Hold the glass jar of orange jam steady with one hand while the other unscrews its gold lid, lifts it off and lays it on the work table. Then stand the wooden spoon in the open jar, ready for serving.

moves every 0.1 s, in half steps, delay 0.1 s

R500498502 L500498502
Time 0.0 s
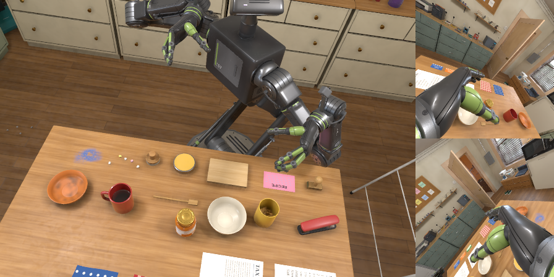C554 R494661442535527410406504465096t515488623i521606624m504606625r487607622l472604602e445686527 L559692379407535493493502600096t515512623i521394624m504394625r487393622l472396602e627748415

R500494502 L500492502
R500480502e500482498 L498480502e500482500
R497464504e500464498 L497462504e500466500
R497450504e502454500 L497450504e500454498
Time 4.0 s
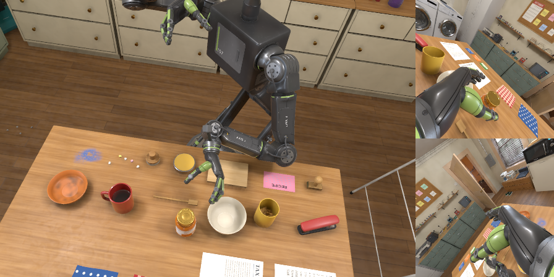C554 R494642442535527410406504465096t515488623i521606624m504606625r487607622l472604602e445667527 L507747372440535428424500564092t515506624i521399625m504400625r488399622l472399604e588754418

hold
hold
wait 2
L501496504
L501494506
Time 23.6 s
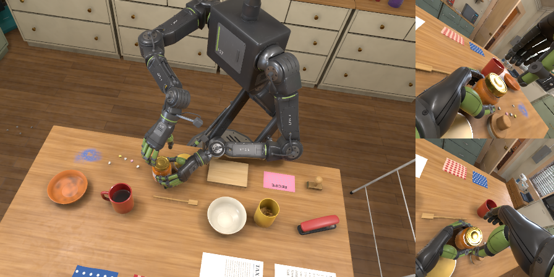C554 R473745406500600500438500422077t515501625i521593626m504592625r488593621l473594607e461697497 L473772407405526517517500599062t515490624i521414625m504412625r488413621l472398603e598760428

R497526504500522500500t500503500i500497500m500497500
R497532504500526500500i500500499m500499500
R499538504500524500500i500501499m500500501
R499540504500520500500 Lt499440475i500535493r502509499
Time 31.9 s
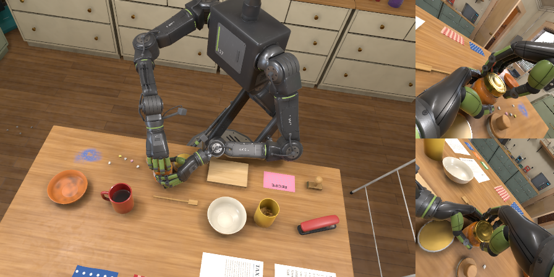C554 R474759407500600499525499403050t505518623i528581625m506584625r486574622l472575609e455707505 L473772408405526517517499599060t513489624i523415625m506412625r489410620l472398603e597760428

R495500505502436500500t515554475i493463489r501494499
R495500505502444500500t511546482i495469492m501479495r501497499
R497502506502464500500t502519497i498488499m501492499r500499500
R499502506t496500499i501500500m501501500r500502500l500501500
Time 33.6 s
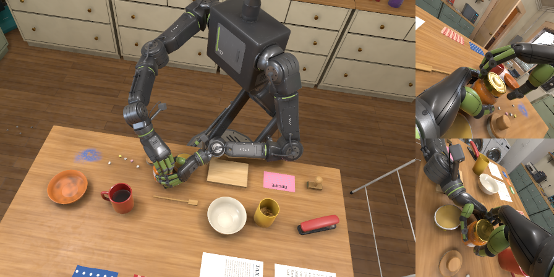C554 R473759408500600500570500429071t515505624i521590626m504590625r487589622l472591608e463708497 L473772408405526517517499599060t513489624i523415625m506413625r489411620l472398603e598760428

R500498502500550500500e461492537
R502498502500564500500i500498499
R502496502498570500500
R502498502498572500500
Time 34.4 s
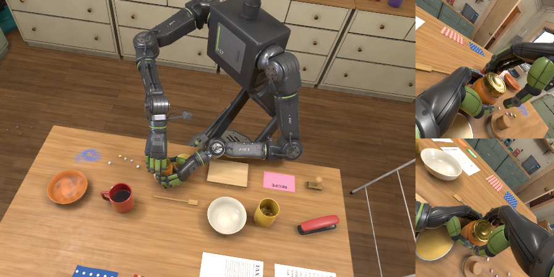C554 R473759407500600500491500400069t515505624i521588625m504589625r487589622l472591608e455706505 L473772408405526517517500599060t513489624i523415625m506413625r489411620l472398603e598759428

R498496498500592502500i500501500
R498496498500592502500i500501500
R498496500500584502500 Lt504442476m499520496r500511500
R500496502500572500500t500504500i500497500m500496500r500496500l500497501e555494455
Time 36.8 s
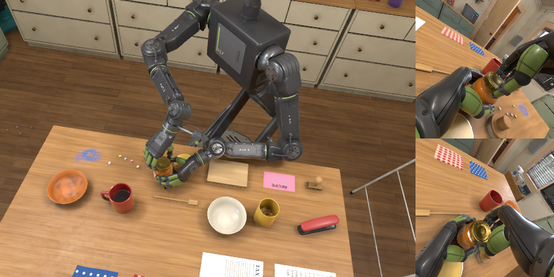C554 R473759406500600500436500423051t517513624i518580625m503576626r487568622l472570610e461706498 L473772407405526516517500599060t514488624i523415626m505412625r489411621l472398603e598760428

R503500506502422498500
R503500506502420498500t502556475i502460488
R503500508502422498500
R503500508502424498500
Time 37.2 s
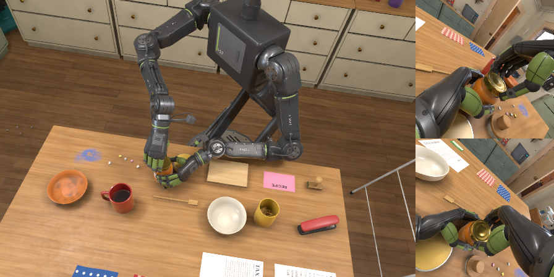C554 R473758406499600500489500401050t519514624i518581625m502577626r487568622l472570610e455707505 L474772408405526517517500599060t513489624i523415626m506413625r489411621l472398603e598760428

R503502510502424498500t501555476e510506489
R502502512504424499500e519494476
R500502512504430499500e529488464
R499500510504438499500t504554478i500463489m502478493e540490455
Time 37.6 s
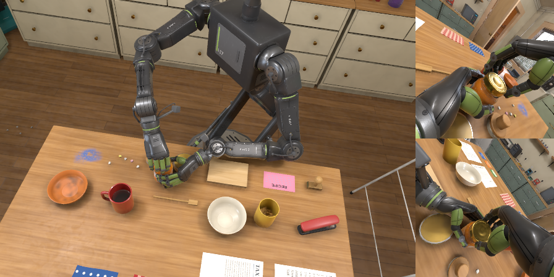C554 R473758407499600498544499410051t514514624i520582625m503578626r487568622l472570610e456707503 L474772408405526517517500598060t513489624i523415626m506413625r490410621l472398603e598760428

R499500510504456501500t502528494i500480497m501488497
R499502510504480501500t502500500i499500500m500499500 Lt504442476i497533493r500511500
Rt503497500i498503500m499501500r500502500l500503500
Rt503496500i499504500m500503500r500505500l500505500
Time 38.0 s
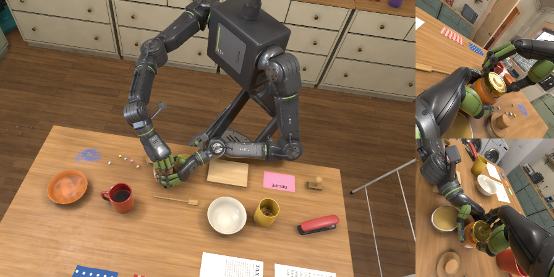C554 R473758407500600498570498428053t511514624i521583626m503580626r487569622l472570610e462706497 L473772408405526517518500598060t513489624i523415626m506412625r489410621l472398603e598760428

Rt503486499i500510500m500509500r500518500l500517500
R501502508504500501500t501488499i501513499m501511499r501519500l500518499
R501500506t501494500i501511499m502509499r501519499
Rt500501501i500501500m502504499r501506499
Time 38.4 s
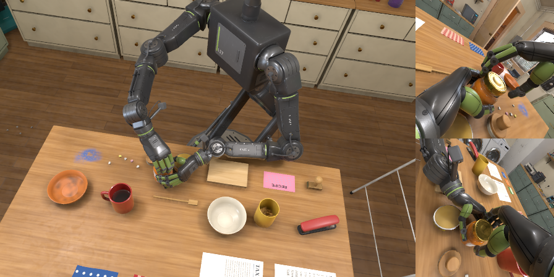C554 R473758407500600499570499429070t515505624i520591626m502589626r487581622l472583610e463706497 L473772408405526517517500599060t513488624i522415625m505412625r489411621l472398603e598760428

Rt500503501i500493501m501496500r500500499
Ri500490500r500497500
Rm500495500
Rt500501500i500497500
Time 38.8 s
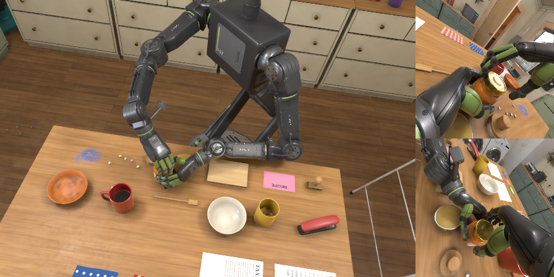C554 R473758408500600500570500429072t515504624i521590625m504591625r488590621l472591609e463706497 L473772407405526517517500599060t514488624i522415625m505413625r488411621l472398603e598760428

hold
hold
R500498502500518500500i500498500m499498500
R500498502500544500500m499497500
R500496502500560502500
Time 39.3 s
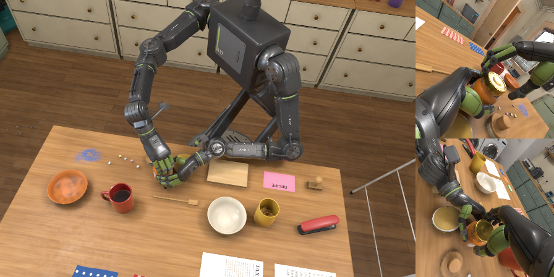C554 R473758407500600500566500425070t515505624i521589625m504590625r488590621l472591609e462706498 L473772407405526517517500599060t514488624i522415625m505413625r488411621l472398603e598760428

R500496502498568502500
R500496502498572500500i500498500
R502498502498572500500e489484509
R500496500500572500500m501499500e502514502
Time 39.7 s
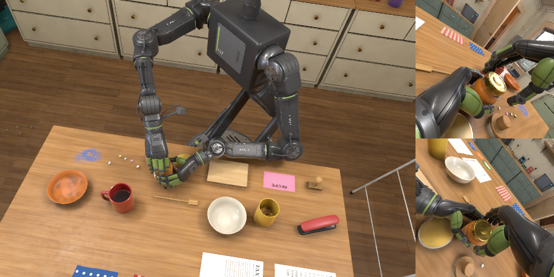C554 R473758407500600500516500401069t515505624i521589625m503588625r488590621l472591609e454702505 L473772407405526517517500598060t514488624i522415626m505413625r488411621l472398603e598760428

R500496500500576500500m501500500e513528490
R500496498498584500500m500501500
R498494498498590502500i499498500
R500494498500592502500i499500500m500501500
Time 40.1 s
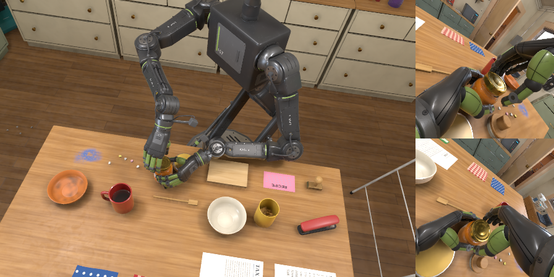C554 R473758407500600500458500409068t515505624i521588625m504588625r488590621l472591609e456705503 L473772407405526517517500599060t514488624i522415625m505413625r488411621l472398603e598759428

R500494498500588500500i500501500
R500496500500578500500e557492453
R500498502500556502500t500505500i500495500m500495500r500495500l500494501
R499496504500526502500
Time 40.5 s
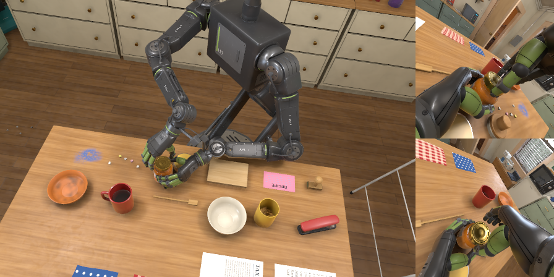C554 R473757406500600500413500450069t515505624i521588625m504588625r488590621l472591609e467705493 L473772407405526517517500599060t514488624i522415625m505413625r488411621l472398603e598759428

R499498504500506500500t500505500i500495500m500495500r500495500l500494500
Rt500499500i500495500m500495500r500495500l500496500
Ri500495500m500495500r500495500l500496500
Ri500495500m500495500r500495500l500496500
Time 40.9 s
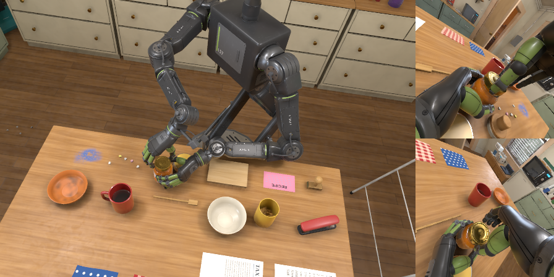C554 R472757406500600500410500456060t515506624i521581625m504581625r488582621l472582609e470704491 L473772407405526517517500599060t514488624i522415626m505413625r488411621l472398603e598759428

Ri500495500m500495500r500495500l500496500
R502498502i500501500m500495500r500495500l500496500
Ri500501500m500495500r500495500l500496500
Rm500495500r500495500l500496500
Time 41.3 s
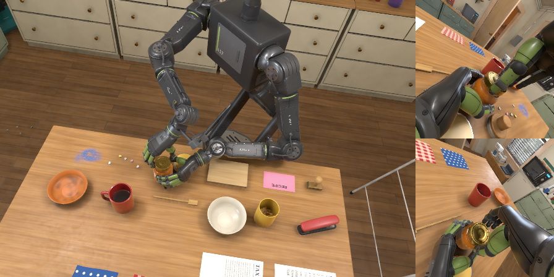C554 R472757406500600500410500456057t515505624i521579625m504576625r488576621l472577609e470704491 L474772407405526517517500599060t514488624i522415626m505413625r488411621l472398603e598759428

Rt501521499i500489499m500495499
Rt503544490i500477495m500490496
Rt506561477i499468491m501484494
Ri499467490m501483494
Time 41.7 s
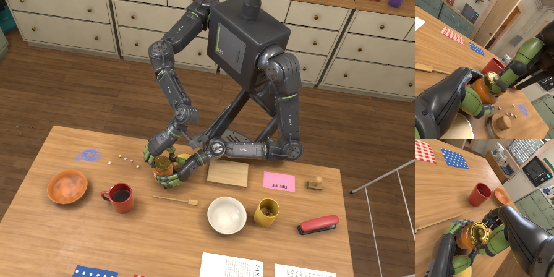C554 R473757406500600500410500456053t514509624i521578625m504575625r488572621l472574609e470704491 L474772407405526517517500599060t514488624i522415625m505413625r488411621l472398603e598759428

R500498502500490500500t508559475i499463488m501478493r500496500l500496500
R500498500500468500500
R500500502500448498500
R500500502502432498500
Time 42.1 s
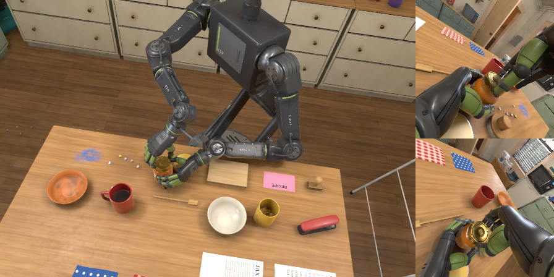C554 R473757406500600500415499447050t513512624i520579625m504575625r488569621l472571609e467704493 L474772407405526517517500599060t514488624i522415625m505413625r488411621l472398603e598759428

R501500504502424500500
R503500506500422498500e458500541
R505500507500422498500
R505502507502422498500
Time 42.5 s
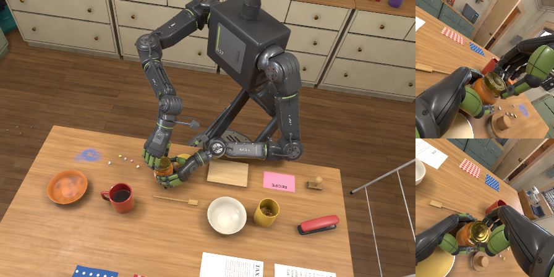C554 R472756406500600499462499407050t515513624i520580625m503576626r488568621l472570609e458705501 L474772407405526517517500599060t513489624i522415626m505413625r488411621l472398603e598759428

R503504508502422498500t506556476i500460487
R503510508502422498500t507547476i500465488m501482493
R504512513504424499500t501508498i500468488m501483496r500489500l501488500 Lt513440476m498518497r498510501
R504512517504424499500t500502503r500488500e512502485
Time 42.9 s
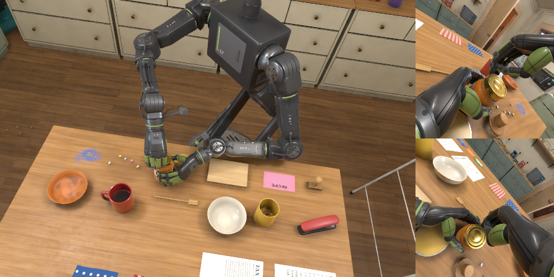C554 R473755406499600498512498401000t520564605i520565623m504561622r488568621l472570609e455706505 L474771409405525517518502598060t507491623i523418626m507414625r490410620l472398603e598760429

R502512516504446499500t500503502i500468488m501484496r500489500l501490500e512498485
R500514518506476499500t501508496i500465485m500482493r500493500l500493499e507506495
Rt502511493i499464483m500481492r500494500l500494500e500506502
Rt502512492i499463483m502481492r500495500l500495500
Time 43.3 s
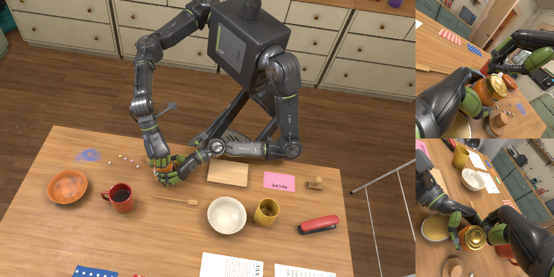C554 R473755406500600497549497413000t519562609i520564625m501556624r488554622l472556609e458706502 L473771409405525517518503598060t509491623i523418626m506414625r489410621l472398603e597760430

R496516518t501511493i498464483m504482492r500496500l500496500
Rt500506497i498468486m501482492r500497500 Lr499509500
Rt499501501i498471489m503484494r500497500l500497500
R502498502500500500500t498495504i498476491m501486494 L500496502500500500500
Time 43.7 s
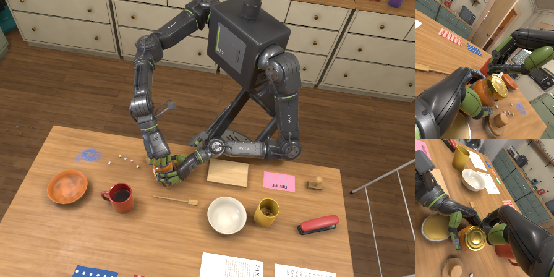C554 R473754405500600497549497413000t520561611i522563626m507558627r488549622l472551609e458706502 L473771410405525517518503598060t508491623i523418626m506414625r489409621l472398603e597760429

Rt497489507i499481493m497487495
Rt497485508i499486495m500491497r500499500l500499500
Rt497479509i501491498m500496499
Rt497479508i500495500m500497500
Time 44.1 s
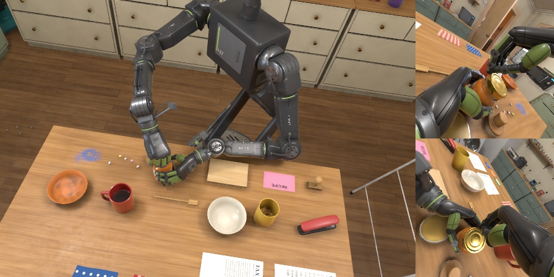C554 R474754405500600496549496413000t518553616i521558626m504552625r488548622l472549610e458706502 L472771410405525517519504598060t508490623i522418626m505414625r488409621l472398603e597761430

R499500508t498484506i500497499m500498499r500501500l500501500
R499498504t498489504i499500499m501502499r499506500l500506500
R502490502t499486503i500510499m500511498r500517500l499519501e503484492 L503500496
R502480500t499476502i501523500m500529501r498535501l500530500 L503502496504498501500
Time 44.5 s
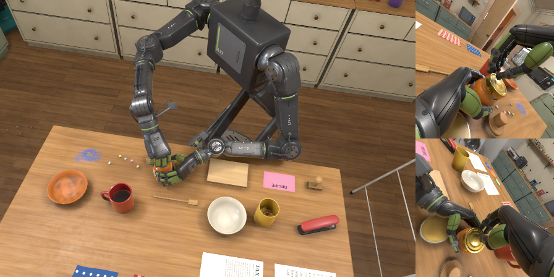C554 R474753405500600496549496413005t515536623i522558626m503554626r488549622l472551609e458706501 L472771410405526517518504598060t508490623i522417626m505413625r488409621l472398603e597761430

R500476502502510500500t500470501i500533499m500536499r500536500l499532500 L502504498
R499480506502526500500i499524499m501524499l501524498 L502504498504500501500t508442477i499534492m500520496r501510500
R497482508500540500500t500488499i499511499m501511498r501511499 L502504498
R497484510500548500500i499501500l502505498 L502506498502500498500
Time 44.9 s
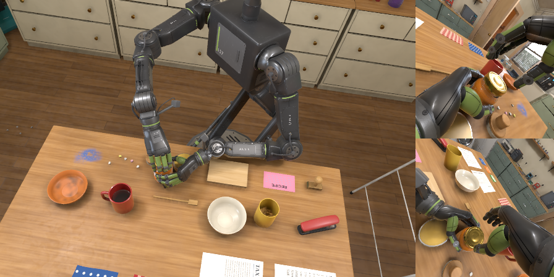C554 R474750404500600497541498409068t515506625i522589625m504589626r487587622l471587610e456701502 L473772408405525517518501598060t513489623i521416625m504413625r487410621l472398603e598760430

R495484509502550500500l501502499 L502506498502498498500t504442477r502509500
R497488508502552498500e496462503 L503508496
R497492506502552498500 L504510497500498498500
R497492506502552500500 Lt502442476m501519496
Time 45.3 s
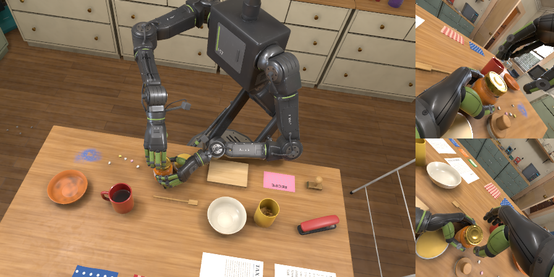C554 R473747406500600499500499400073t514503624i521590625m504591625r487590622l473589609e454694505 L473773408405525517517499598060t514489624i522416626m504414625r488411621l472398603e598760429

R499494506502552500500
R499494504500548500500e510508487 Lt500442476
R499494504500542500500e510524487 L502508498
R499496506502538500500e512518485
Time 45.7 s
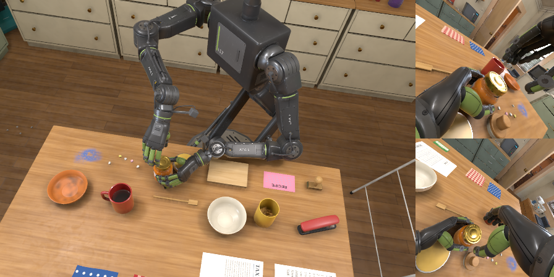C554 R473746407500600500464500407073t514503624i521590625m504591625r487590622l473589609e455691503 L473773407405525517517499599060t514489624i522416626m505414625r488411621l472398603e598760429

R499496506502530500500 Lt499442476
R499496504500522500500
R498496502500516500500
hold
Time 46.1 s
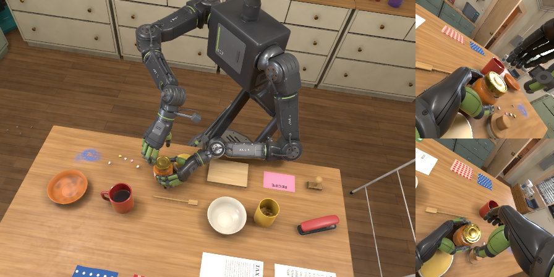C554 R472745408500600501445501416073t514503624i521590625m504591625r487590622l473589609e458694500 L473772407405525517517498599060t513489623i522416626m505414625r488411621l472398603e598760428

Lt498442476r502509500
hold
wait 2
R504512499500502500500 L504510497
R509528495500504500500
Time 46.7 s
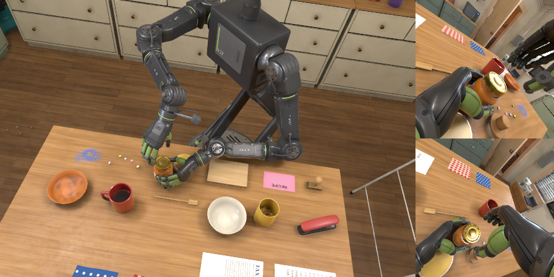C554 R472745408500600501443501417073t514503624i521590625m504591625r487590622l473589609e458693500 L473772407405525517517498599060t512489623i522416626m505413625r488411622l472398603e597760428

R509538495498504500500
R507538495498504500500e509532493
R504534497e509536495
R504524499500502500500e506530501
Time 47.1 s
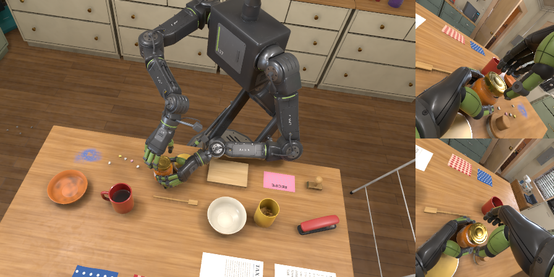C554 R474754406501600501441501419073t514503624i521590625m504591625r487590622l473589609e460699498 L473772407405525517517498599060t512489623i522416626m505413625r488411622l472398603e598760428

R502518502
R500512502
R500508502
hold
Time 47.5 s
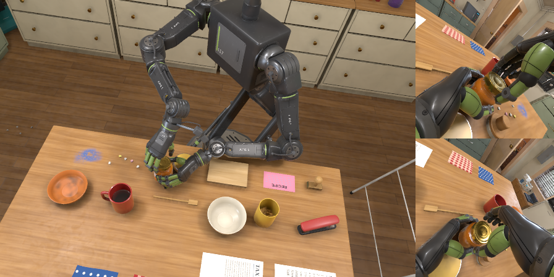C554 R474758406500600501440501420073t514503624i521590625m504591625r487590622l473589609e461703498 L473772407405525517517498599060t512489623i522416625m505413625r488411622l472398603e598760428

hold
Rt501507500i500495500m500495500r500496500l499497500
Rl499497500
Rt500507500i500495500m500495500r500496500l499498500
Rt500506500i500495500m500495500r500496500l499501499 Li499533492m501519496r502508500
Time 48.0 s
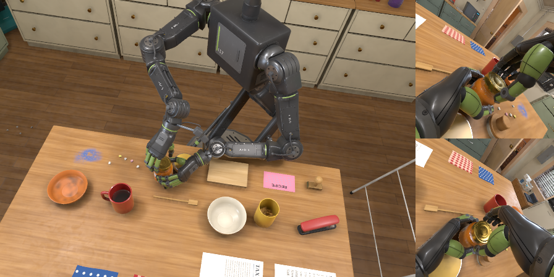C554 R474758406500600501440501420064t515508624i521587625m504587625r487587622l473584610e461703498 L473772407405525517517498599060t512489623i522416625m505413625r488410622l472398603e598760428

Ri500495500m500495500r500495500l499503498
Rt500500501i500495500m500495500r500495500
Rt500501500i501500500m499500500r500495500l499508498
Rt501515499i500495500m500498500
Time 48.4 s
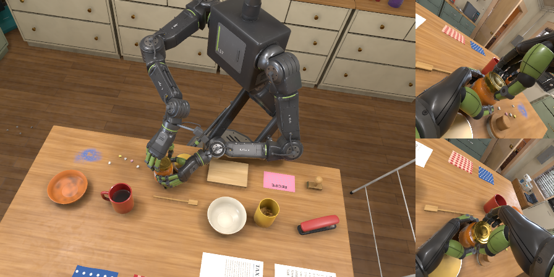C554 R474758406500600501440501420057t515510624i521583625m504582625r487582622l473582611e461703498 L474772407405525517517497599059t512489623i523416625m507413625r489410622l472398603e598760428

Rt502529495i500488499m500495499l499505498
Rt503536491i499482497m500491498l500501500
Rt502534492i499481497m500490498l500499500 L502510500496500499500
Rt502534492i499479497m501488498r500497500l500498501
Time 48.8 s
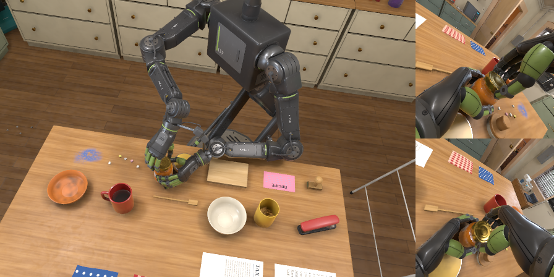C554 R474758406500600501440501420054t515514624i521583625m504583625r487579622l472589609e461703498 L473772407405525517517497599059t512489623i523416625m507413625r490410622l472398603e598760428

R500498500500496500500m501488498
R500498502500476500500t503534491l500499500
R499498504500450500500l500501500
R499498504500432500500 Li498532493
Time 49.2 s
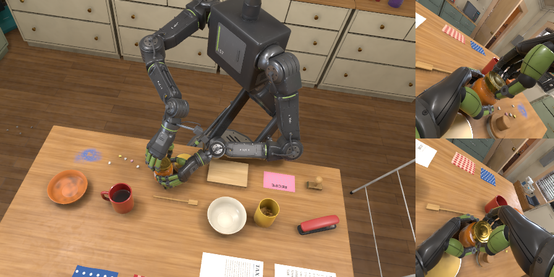C554 R474758406500600501447501415053t514514624i521583625m504582625r487576622l472587610e460704499 L473773407405524517517497599059t512489623i523416625m507413625r490410622l472398603e598760428

R501500504500424498500
R501500504500422498500e486504516
R501500504500422498500e493494509
R501500504500424498500
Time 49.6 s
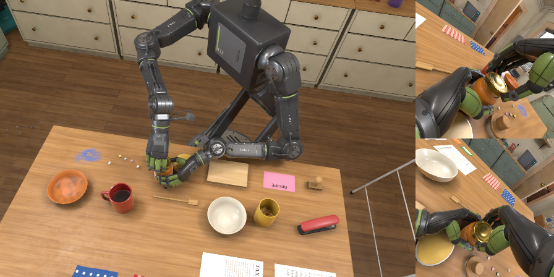C554 R474758407500600501499501400053t515515624i521583625m504583625r487576622l472587610e455705504 L474772407405525517517497599059t512489623i524416625m507413625r490410622l472398603e598760428

R499500504500426500500
R499500504500432500500
R501498504500440498500e533498466
R502494502500462498500
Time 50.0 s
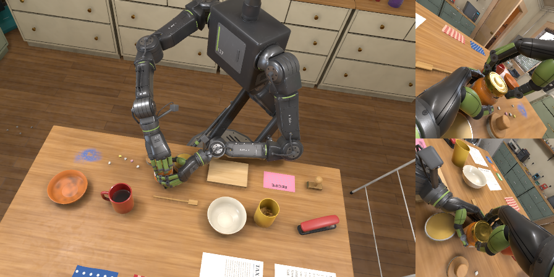C554 R474758407500600500551501414053t515515624i521583625m504583625r487576622l472587610e459707501 L474772407405525517517497599059t512489623i524416625m507413625r490410622l472398603e598760428

R502488502500484500500
R502488502
L500510498
hold
